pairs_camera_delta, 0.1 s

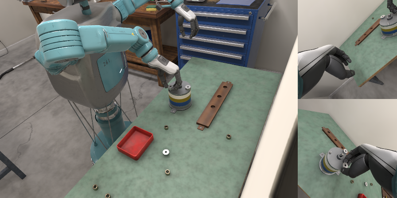R 84 -51 801, 14 75 65, 90 18 -40, 15, tips 15 32 123, 23 62 125, 7 61 125. L 188 -313 989, 14 75 65, -79 -31 53, 27, tips 15 -26 125, 23 -68 126, 6 -68 126. Base. Camera 606, -14 -75 -65

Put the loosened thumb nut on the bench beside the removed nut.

R: position x=+0 y=-1 z=-1 rotation rx=+0.0 ry=+0.1 rz=+0.1 grip=-15 thumb thumb_x=+1 thumb_y=+10 thumb_z=-3 index index_x=-1 index_y=-6 index_z=-2 middle middle_x=+0 middle_y=-5 middle_z=-2 | L: position x=+0 y=+0 z=+0 grip=+1 thumb thumb_x=+0 thumb_y=+0 thumb_z=+0 index index_x=+0 index_y=+0 index_z=+0 middle middle_x=+0 middle_y=+0 middle_z=+0 | base forward=+0 left=+0 turn_left=+0.0
